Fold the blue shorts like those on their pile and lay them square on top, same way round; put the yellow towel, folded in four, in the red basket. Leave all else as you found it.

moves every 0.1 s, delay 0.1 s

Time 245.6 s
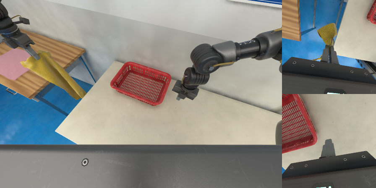C558 R554635329498600509587506452000e610542324 L362594366500600500591500460004e376515305 E500558

R500520500e500520500 L500520500e501520500
R500521500e500521500 L500521500e500521500
R501520500e501521500 L500520500e500521500
R500519500e500520500 L500519500e500520500
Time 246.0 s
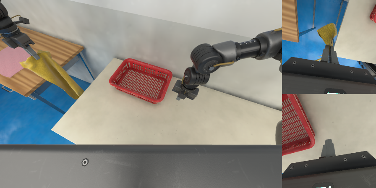C558 R554635329499600509587506452000e610541324 L362594366500600500591500459004e376515305 E500558

R500520499e500520500 L500519500e500520500
R500519499e500519500 L500519500e500520500
R500519500e500519500 L500519500e500520500
R500520501e500520500 L500520499e500520500
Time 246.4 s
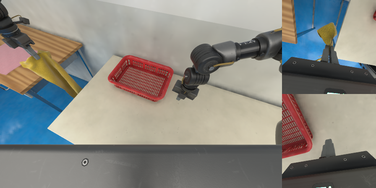C558 R554635329498600509587506452000e610541324 L362593366500600500591500460004e376515305 E500558

R500521500e500521500 L500520499e500520500
R500520499e500520500 L500520500e500520500
R500520499e500520500 L500520500e500520500
R500518500e500519500 L500518500e501519500
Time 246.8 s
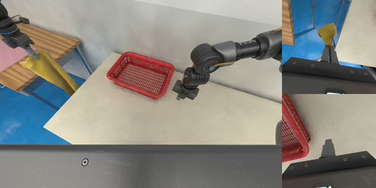C558 R554635329498600509587506452000e610541324 L362594366500600500591500460004e376515305 E500558

R500513500e501515499 L500513500e502517500
R500507500 L501506500e502510500
hold
hold
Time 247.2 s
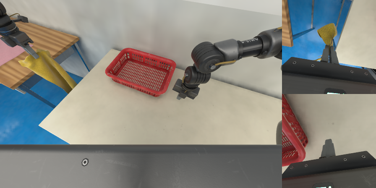C558 R554633329499600509587506452000e610538323 L362591366500600500591500460004e377513305 E500558

L500501499
hold
hold
hold
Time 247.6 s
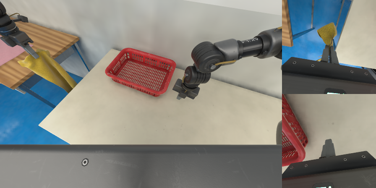C558 R554633329499600509587506452000e610539323 L362592366500600500591500460004e377513305 E500558

L500510500
L500522499
L500534499
L500541500e489526501
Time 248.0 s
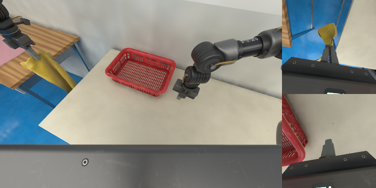C558 R554633329498600509587506452000e610539324 L362597366500600500591500460004e375517306 E500558

L501545500e489531502
L502545499e490532502
R501500500 L504544498e492531502
L506543496e492530500
